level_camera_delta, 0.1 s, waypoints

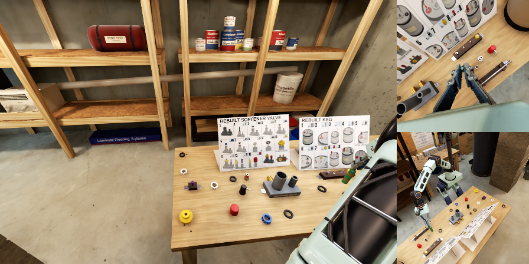R 684 493 479, 15 89 43, 94 0 -34, 9. Base. Camera 684, 0 56 83, 100 0 0

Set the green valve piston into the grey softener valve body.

R500494500500500500491 B500500500
